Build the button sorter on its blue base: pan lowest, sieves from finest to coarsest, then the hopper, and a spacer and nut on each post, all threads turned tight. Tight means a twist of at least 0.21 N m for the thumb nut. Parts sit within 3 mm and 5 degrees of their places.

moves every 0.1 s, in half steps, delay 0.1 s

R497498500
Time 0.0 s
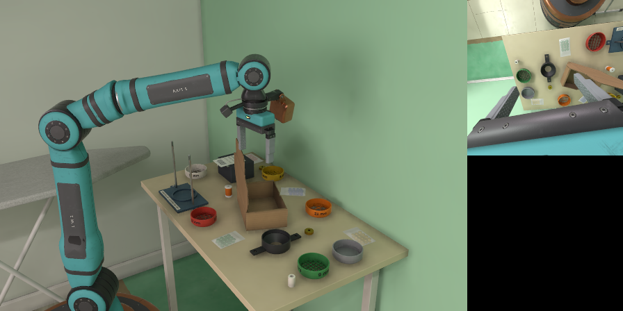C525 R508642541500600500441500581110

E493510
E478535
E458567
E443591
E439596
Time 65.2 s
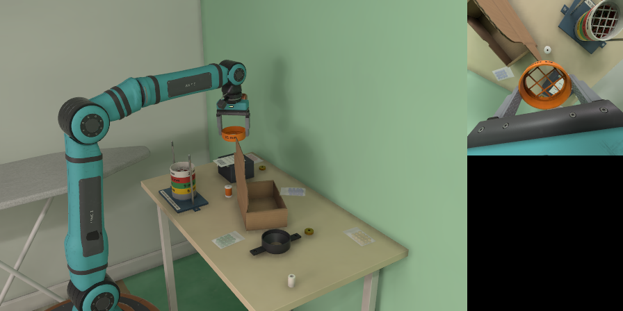C525 R486669648500600499403501525091

R352544465502514501500
R356548463501512502500
R366548463500510500500
R381546466500510500500
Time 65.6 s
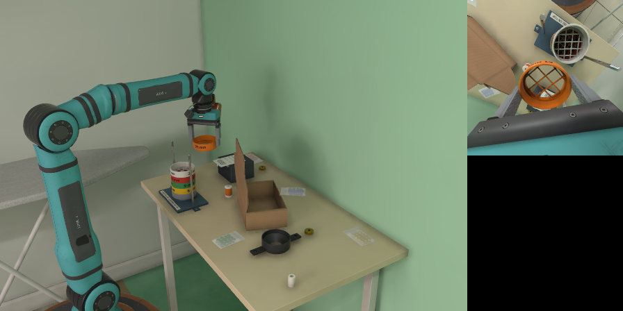C525 R460677642500600500406500533091

R408540473500508500500
R434536482501506502500
R464530490
R485524495
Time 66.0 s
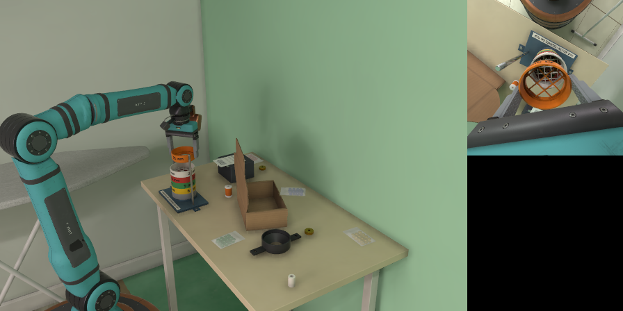C525 R444685638500600500407500537091

R497516497
R499510498
hold
hold
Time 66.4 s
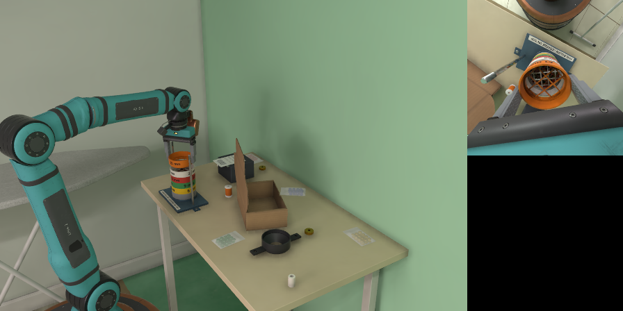C525 R443688637500600500407500537091

hold
hold
hold
R501500497
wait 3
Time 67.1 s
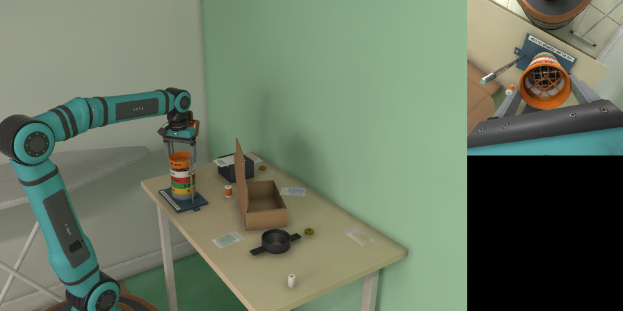C525 R444688637500600500407500537091

R500502500
R500508500
R500514500
R499516498
R497516499
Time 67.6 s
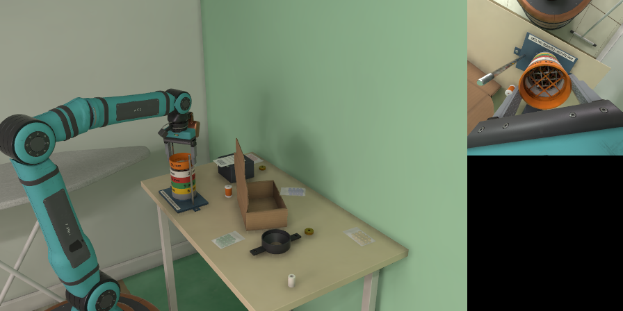C525 R444690637500600500407500537091

R497514499
R497508499
R499504498
hold
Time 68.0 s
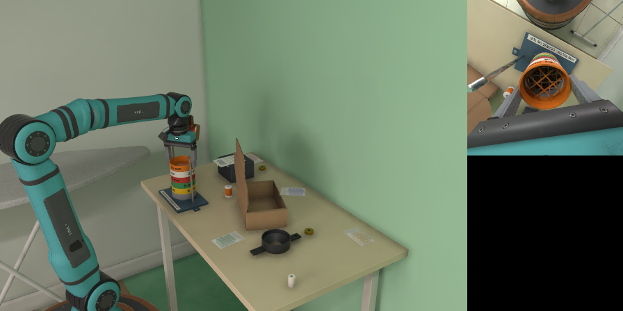C525 R444693637500600500407500537091

R499500498
hold
hold
R499500498500500500519
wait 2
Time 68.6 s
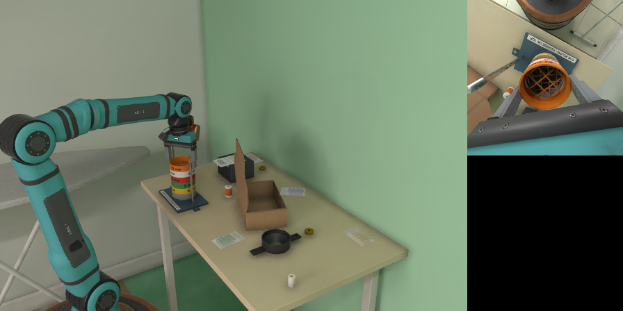C525 R444693637499600500407499537108

hold
R499488498
R501472497
R504456490499502498500
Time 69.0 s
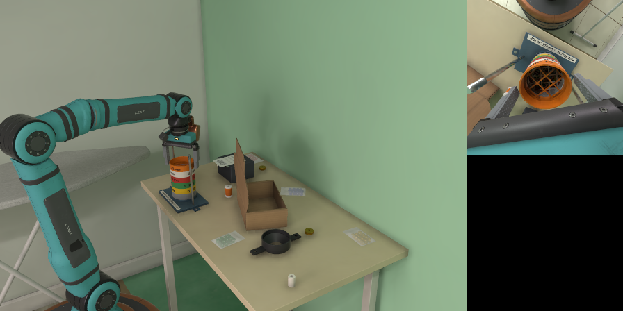C525 R444692637499600500407500537110

R509446479499504498500
R520442459500506500500
R535438433500510500500
R551438406500514500500
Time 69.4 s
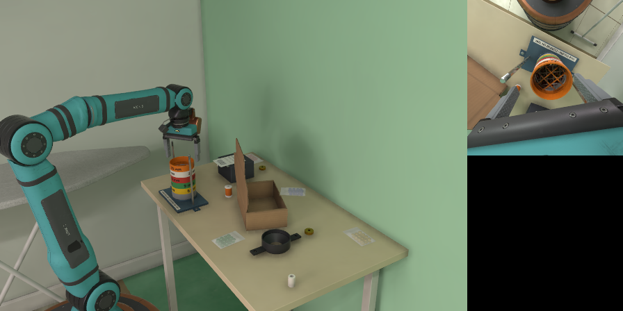C525 R447682631500600500409500541110

R564440384500518500500
R574444372500520500500
R581450367499520498500
R587456368499522498500
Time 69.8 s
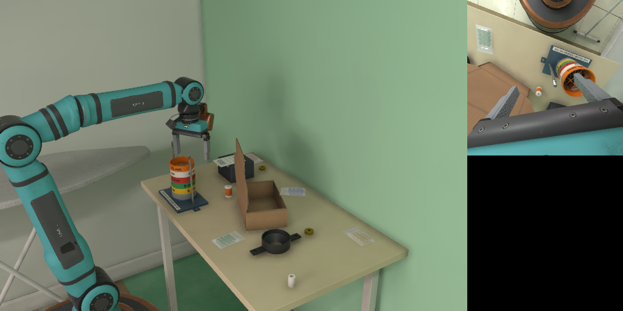C525 R460672610499600501414499551110

R591462367497522499500
R594470369497522499500
R600482370497522499500
R603490374499522498500
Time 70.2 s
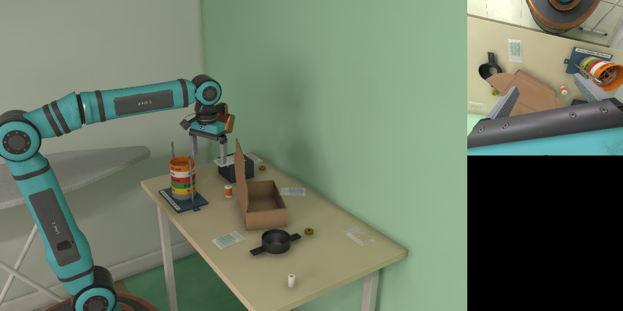C525 R477666587500600501422499562110

R610498377497520500500
R613506380497518500500
R616516384496516498500
R616532389499516499500
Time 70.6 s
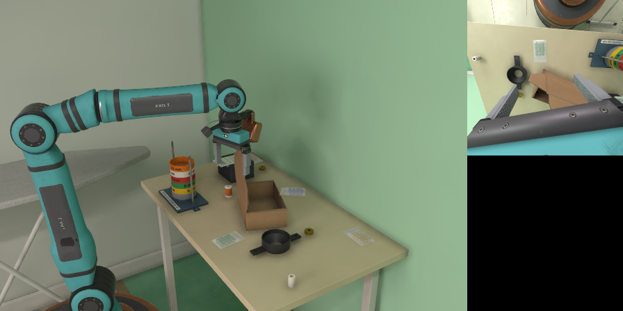C525 R497667566499600501430499571110

R614546396499518499500
R607560414499518499500
R591574437499516499500
R569590464498516499500
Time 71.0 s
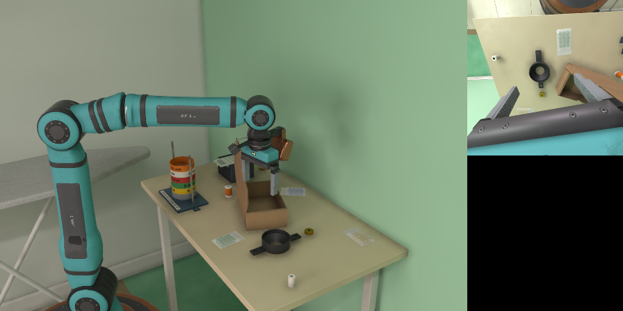C525 R516677550499600501438499578110

R549608490498518499500
R533622510498518499500
R520632524498518499500
R511622527498516499500
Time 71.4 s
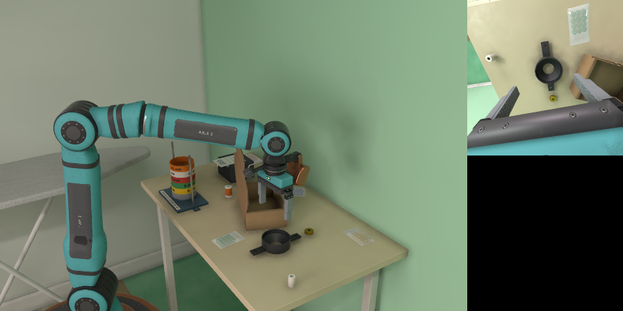C525 R523698550499600500447499585110

R503600521
R500568512
R497544505501502498500
R498526503
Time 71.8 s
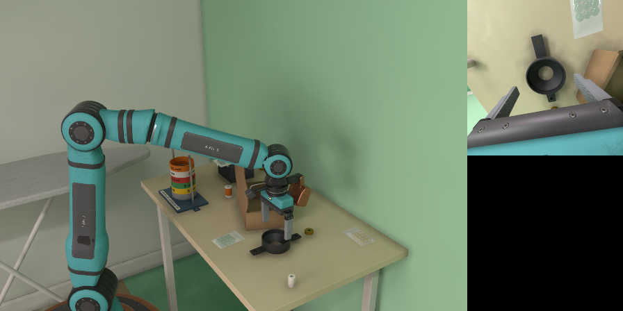C525 R524713552500600500451500587110

R497516501
hold
hold
R497498501
